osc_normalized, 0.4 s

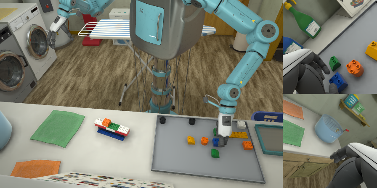R 476 -308 282, 0 0 -100, 100 0 0, 96, tips 15 -12 123, 21 106 124, 4 106 125. L 256 573 35, 0 -1 -100, -76 -65 0, 15, tips 17 -26 106, 17 -68 108, 6 -44 74. Base. Camera 823 729 794, -48 -56 -68, -73 68 -5

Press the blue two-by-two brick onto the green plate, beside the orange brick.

[0.000, 0.000, 0.000, 0.000, 0.000, 0.000, -1.00, 0.000, 0.000, 0.000, 0.000, 0.000, 0.000, 0.000, 0.000, 0.000, 0.002, -0.001, -0.070, 0.013, 0.001, 0.001, 0.83, 0.007, -0.032, 0.000, 0.007, 0.029, 0.000, 0.000, 0.000, 0.000, 0.000, 0.000, 0.000]
